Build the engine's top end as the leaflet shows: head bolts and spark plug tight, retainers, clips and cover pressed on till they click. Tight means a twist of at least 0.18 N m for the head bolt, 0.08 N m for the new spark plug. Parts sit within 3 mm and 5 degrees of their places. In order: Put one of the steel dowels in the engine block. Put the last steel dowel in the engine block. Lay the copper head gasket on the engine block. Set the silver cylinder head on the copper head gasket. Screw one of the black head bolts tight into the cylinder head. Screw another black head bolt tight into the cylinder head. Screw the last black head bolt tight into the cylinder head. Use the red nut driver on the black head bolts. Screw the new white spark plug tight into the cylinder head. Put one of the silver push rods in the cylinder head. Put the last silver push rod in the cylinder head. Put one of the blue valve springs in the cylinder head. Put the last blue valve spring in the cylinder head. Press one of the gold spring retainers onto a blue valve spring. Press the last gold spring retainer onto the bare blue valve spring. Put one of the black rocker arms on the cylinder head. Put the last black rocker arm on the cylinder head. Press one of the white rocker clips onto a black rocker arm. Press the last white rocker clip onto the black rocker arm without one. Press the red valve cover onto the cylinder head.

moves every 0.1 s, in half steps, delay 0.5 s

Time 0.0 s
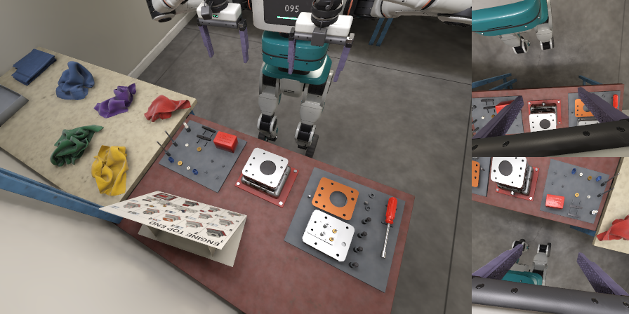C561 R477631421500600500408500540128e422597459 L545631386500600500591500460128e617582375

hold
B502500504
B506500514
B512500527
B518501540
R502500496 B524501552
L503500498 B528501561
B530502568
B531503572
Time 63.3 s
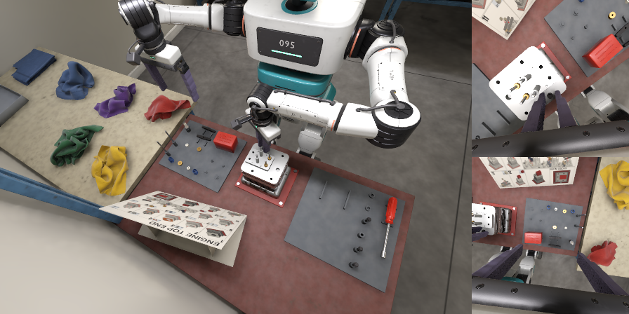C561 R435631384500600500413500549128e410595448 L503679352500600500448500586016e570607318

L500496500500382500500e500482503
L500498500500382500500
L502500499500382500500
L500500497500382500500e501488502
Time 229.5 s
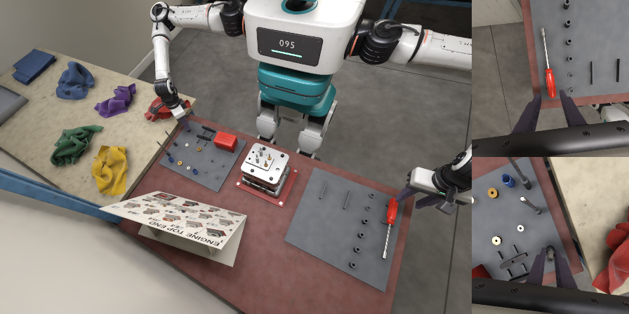C561 R410711409500600500449500586020e412617479 L613690297500600500410500544044e659613356

R548426464502496499500
R568434448502492499500e481490449
R583446437502488499500e478486429 Le500498500
R589452432500486500500e480486415
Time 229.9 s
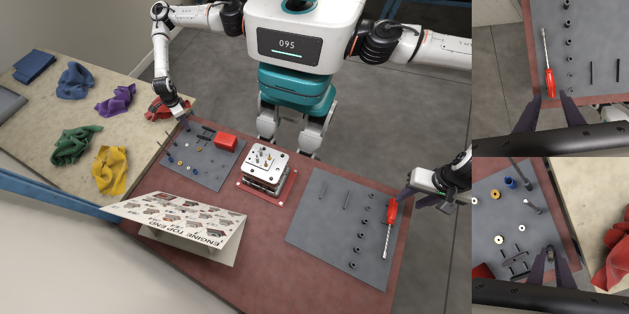C561 R410706408500600500449500586019e413616480 L613690297500600500410500544044e659613356

R589452432500486500500e486482405
R589452432500486497500
R589450432500486497500
R589452432499486498500
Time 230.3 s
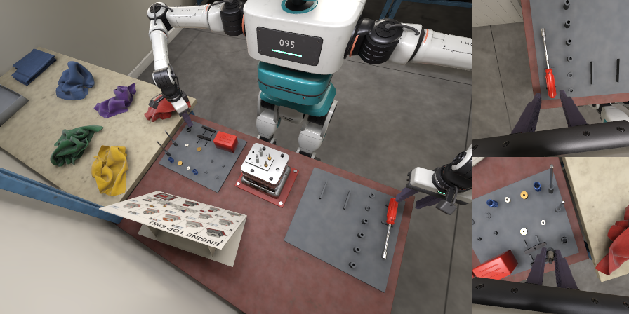C561 R424691398500600500444499583019e410614470 L613690297500600500410500544044e659613356

R589452432499486498500
R589452432499486498500e529464393
R589450432500486500500e539464393
R589450432500486500500e549470395
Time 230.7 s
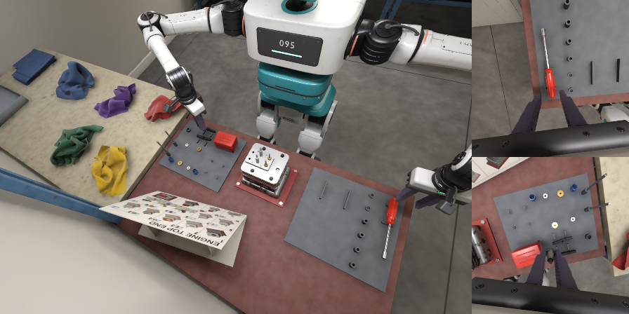C561 R444681382500600501435499576019e408610447 L613690297500600500410500544044e659613356

R589452432499484498500e554470406
R586454432499486498500
R588454431497486500500
R592458430497486500500
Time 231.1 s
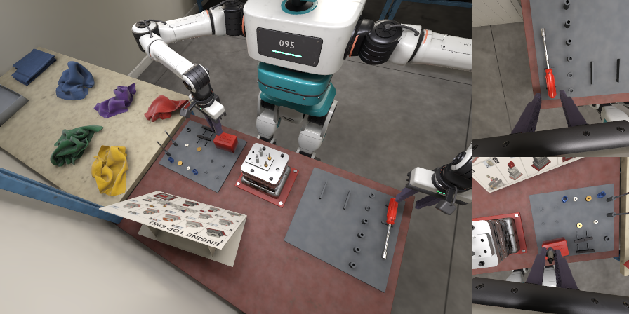C561 R464670367499600501427499569019e414603423 L613690297500600500410500544044e659613356

R592464430499486498500
R594482429499486498500
R594504429497486500500
R583530434497490500500
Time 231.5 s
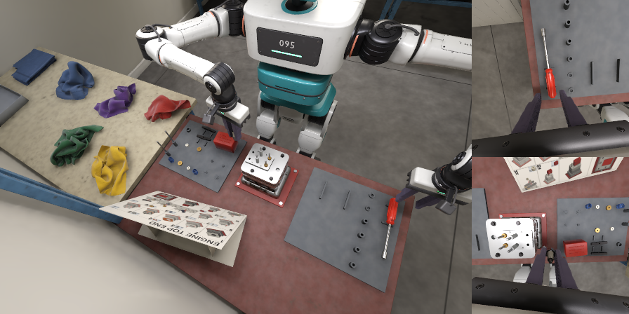C561 R481660354500600501421499562019e424598407 L613690297500600500410500544044e659613356

R567552446497494500500
R537566469
R510570490
R496556498
